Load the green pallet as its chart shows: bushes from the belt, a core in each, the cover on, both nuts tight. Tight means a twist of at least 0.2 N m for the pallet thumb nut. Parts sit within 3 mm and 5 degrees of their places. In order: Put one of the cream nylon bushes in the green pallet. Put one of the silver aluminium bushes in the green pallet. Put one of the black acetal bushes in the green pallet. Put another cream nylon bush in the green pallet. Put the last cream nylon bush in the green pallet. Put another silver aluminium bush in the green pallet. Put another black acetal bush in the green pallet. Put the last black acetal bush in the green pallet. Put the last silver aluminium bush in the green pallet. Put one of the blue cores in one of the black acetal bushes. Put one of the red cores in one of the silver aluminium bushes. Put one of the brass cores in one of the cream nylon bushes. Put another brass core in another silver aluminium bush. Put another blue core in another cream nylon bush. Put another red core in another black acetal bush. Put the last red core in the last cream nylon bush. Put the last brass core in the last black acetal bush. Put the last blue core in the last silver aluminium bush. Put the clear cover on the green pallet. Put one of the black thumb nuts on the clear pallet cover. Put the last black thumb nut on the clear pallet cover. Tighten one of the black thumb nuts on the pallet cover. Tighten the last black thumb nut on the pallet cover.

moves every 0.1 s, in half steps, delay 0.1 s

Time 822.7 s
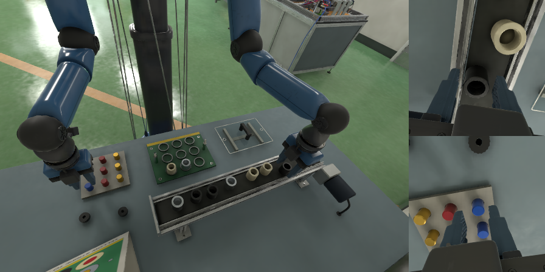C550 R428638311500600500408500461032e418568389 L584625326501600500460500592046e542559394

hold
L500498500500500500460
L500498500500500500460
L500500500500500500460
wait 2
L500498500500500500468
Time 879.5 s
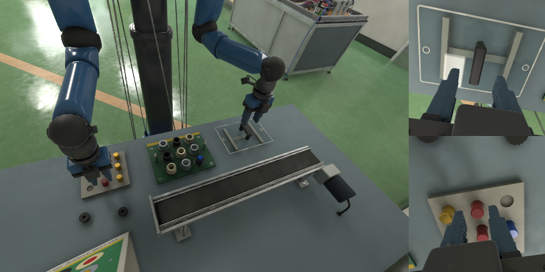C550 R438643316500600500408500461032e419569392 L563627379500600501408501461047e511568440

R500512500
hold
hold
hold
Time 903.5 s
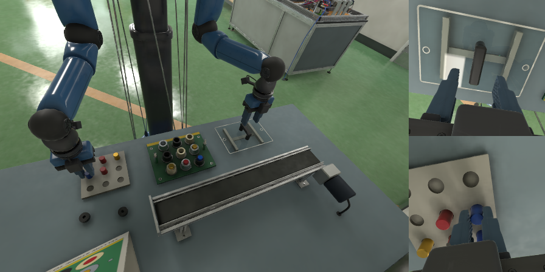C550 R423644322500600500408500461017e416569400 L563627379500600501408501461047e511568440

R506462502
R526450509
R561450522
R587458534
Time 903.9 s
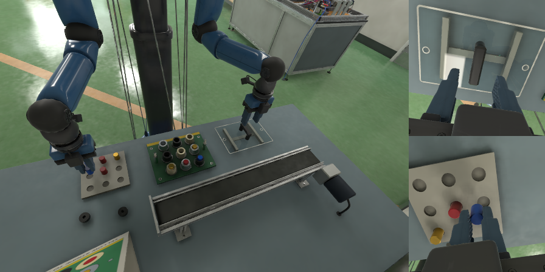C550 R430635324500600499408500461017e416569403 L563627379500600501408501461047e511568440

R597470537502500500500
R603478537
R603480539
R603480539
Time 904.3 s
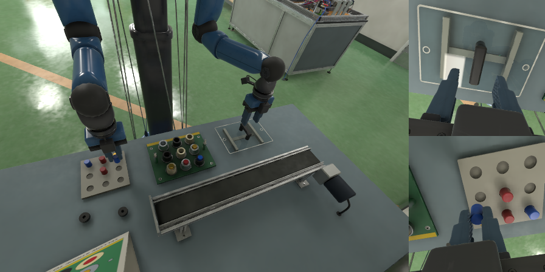C550 R452629333499600500408499461017e415569404 L563627380500600501408501461047e511568440

R605484539
R607490537
R607494539
R607496539
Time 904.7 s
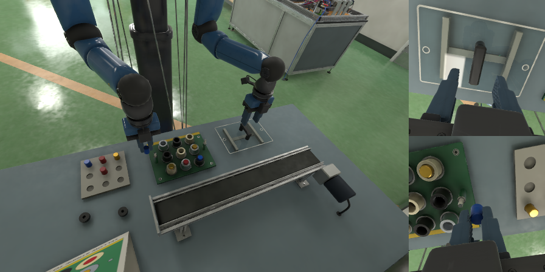C550 R478627342499600500408499461017e418569398 L563626379500600501408501461047e511568440

R605500539
R595500534
R573500526
R546500517
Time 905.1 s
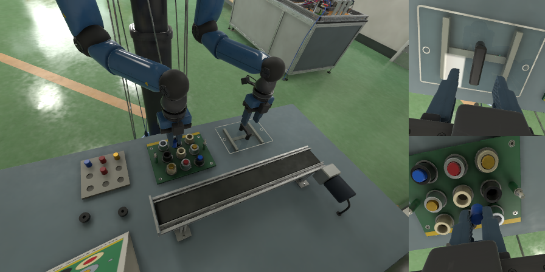C550 R494627349499600500408499461017e428568392 L563627379500600501408501461047e511568440

hold
hold
R498500500
hold
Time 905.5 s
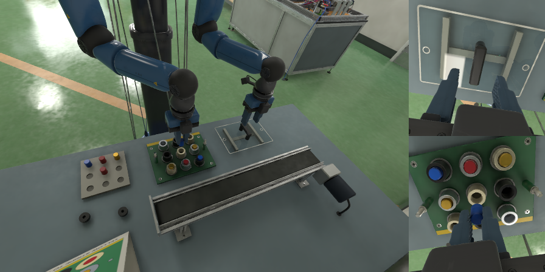C550 R497627349500600500408500461017e429568392 L563626379500600501408501461047e511568440

R500510500
R500530500
R502542498
R500540498
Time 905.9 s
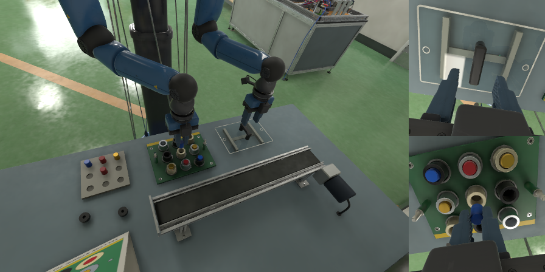C550 R497632349500600500408500461017e430568392 L563627380500600501408500461047e511568440

R500534500
R500528500
R500522500
R500520500
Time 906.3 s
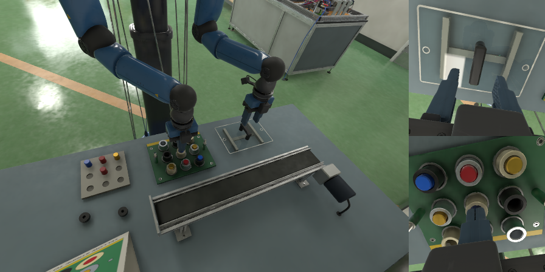C550 R497639349500600500408500461000e430567391 L563627379500600501408501461047e511568440

R500516500
R500500500
hold
hold
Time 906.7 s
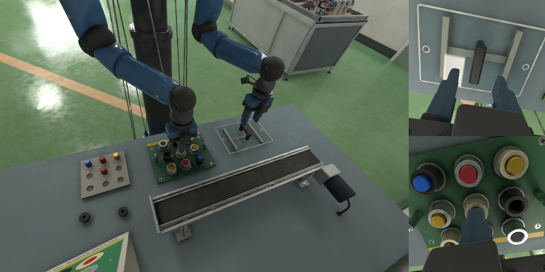C550 R497639349500600500408500461000e430567391 L563627380500600501408501461047e511568440

R500500500
hold
R498500502500500500532
hold
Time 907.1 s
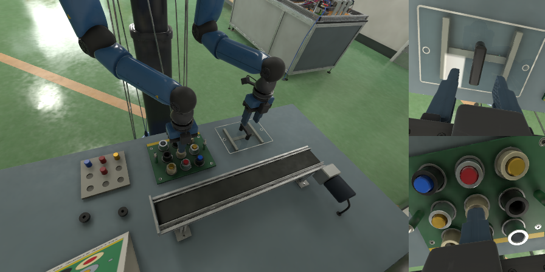C550 R497639349500600500408500461000e430567391 L563627380500600501408501461047e511568440

R500500500
hold
hold
hold
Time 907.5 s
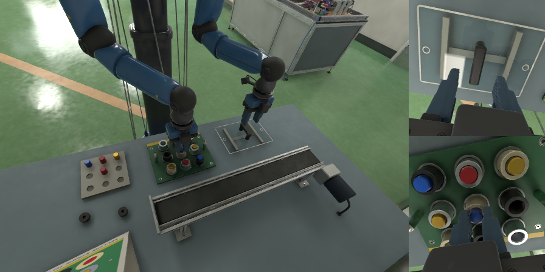C550 R497639349500600500408500461032e430567391 L563627379500600501408501461047e511568440

hold
hold
R498494500
R492476496
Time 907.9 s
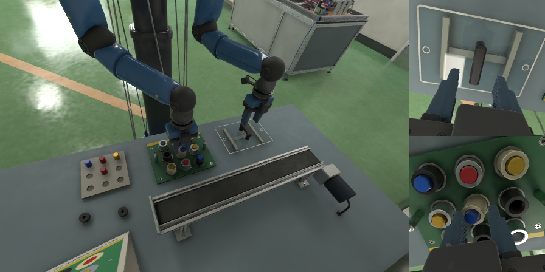C550 R497639349500600500408500461032e430567391 L563627380500600501408501461047e511568440

R476462491
R443466479
R415480470
R401492465
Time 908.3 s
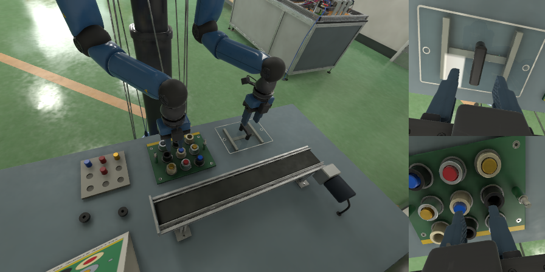C550 R483632344500600500408500461032e423568395 L563627380500600501408500461047e511568440

R395500463
R395504463
R395508463
R395514461
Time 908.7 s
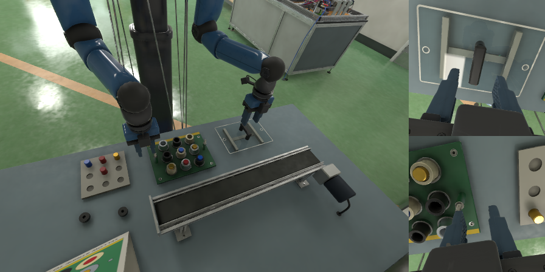C550 R460633336501600501408501461032e415569401 L563627379500600501408500461047e511568440

R397516461
R397520463
R403520465
R423516472498500502500
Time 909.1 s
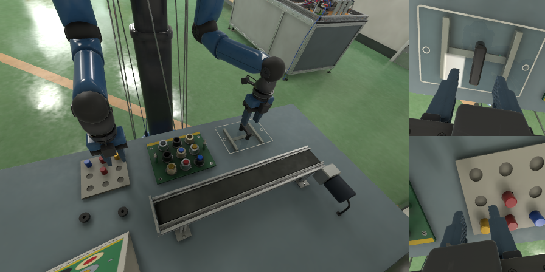C550 R440637329501600501408501461032e415569404 L563627380500600501408500461047e511568440

R447510481
R474506491
hold
hold
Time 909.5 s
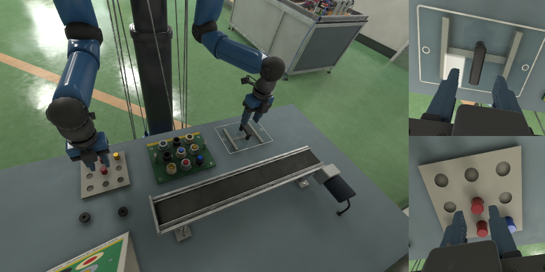C550 R433638327500600500408500461032e416569404 L563627379500600501408501461047e511568440

R500516498
R500530498
R500530500
R500524500
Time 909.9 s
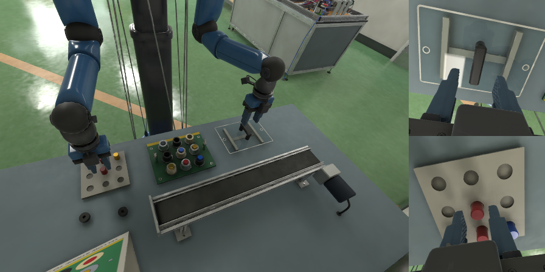C550 R434644326500600500408500461032e416569403 L563627379500600501408501461047e511568440

hold
hold
R500500502
hold
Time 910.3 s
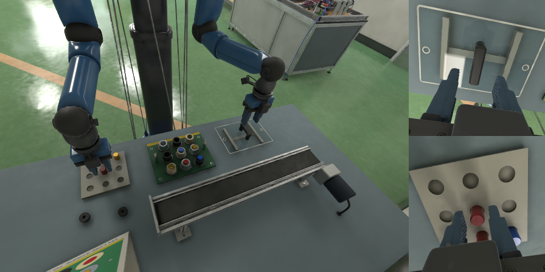C550 R434645326500600500408500461032e416569402 L563627379500600501408501461047e511568440

hold
hold
R500500500500500500468
hold
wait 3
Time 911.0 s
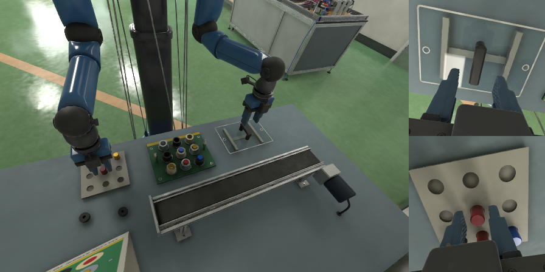C550 R434645326500600500408500461021e416569403 L563627379500600501408501461047e511568440

hold
hold
hold
R500488500
R502468500
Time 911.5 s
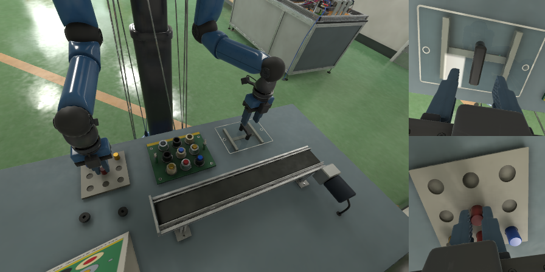C550 R434645326500600500408500461017e416569403 L563627379500600501408501461047e511568440

R518452506
R542448515
R565454522
R579464528
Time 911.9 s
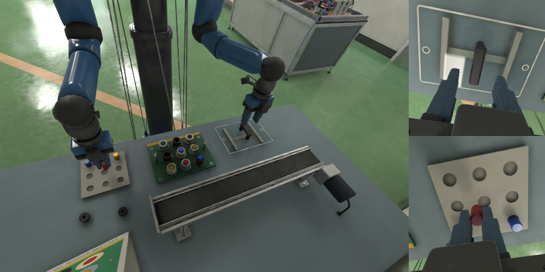C550 R440635328500600499408499461017e415569404 L563626379500600501408501461047e511568440

R587470530
R589476532
R589480532
R591486530
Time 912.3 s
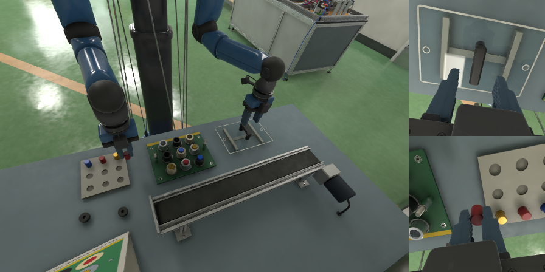C550 R461628336499600499408499461017e415569402 L563627379500600501408501461047e511568440

R591492530
R589496530
R579498528
R559500520
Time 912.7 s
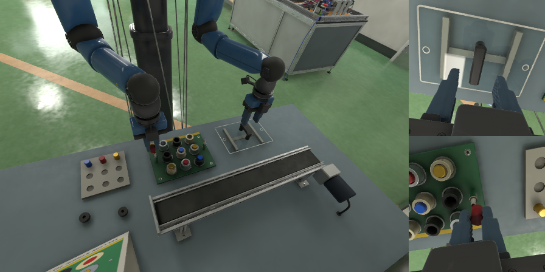C550 R478627342499600500408499461017e421569396 L563627379500600501408501461047e511568440

R536500511
hold
R502500500
hold
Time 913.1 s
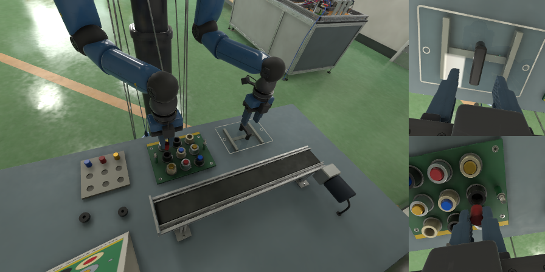C550 R485627344500600500408500461017e423568395 L563627379500600501408501461047e511568440

hold
R500520500
R500540502
R500544502
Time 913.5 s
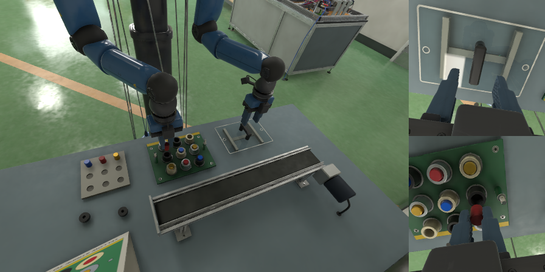C550 R485630344500600500408500461017e423568395 L563627380500600501408501461047e511568440

R500538500
R500530500
R498524500
R500522500
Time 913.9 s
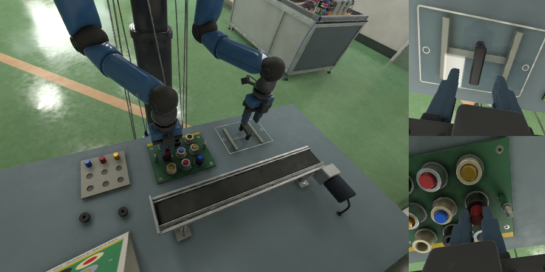C550 R485638344500600500408500461017e423568394 L563627379500600501408501461047e511568440

R500520500
hold
R500502500
hold
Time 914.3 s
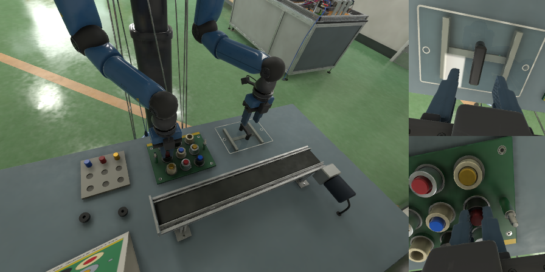C550 R485641344500600500408500461017e424568394 L563627379500600501408501461047e511568440

hold
R500500500500500500515
hold
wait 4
R498496500
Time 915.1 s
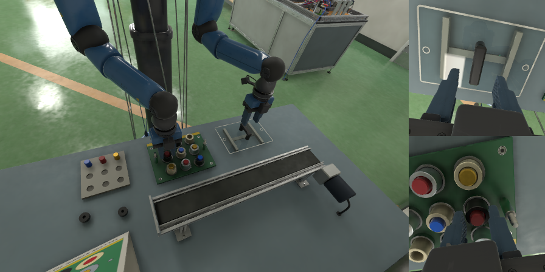C550 R485641344500600500408500461032e424568394 L563627379500600501408501461047e511568440

R498478500
R492462500
R466460497
R440466492
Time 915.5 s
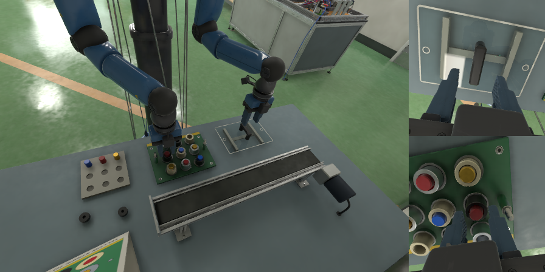C550 R483636344500600500408500461032e421569396 L563627379500600501408500461047e511568440

R418482490500500500500
R404494488
R400506489
R402510487
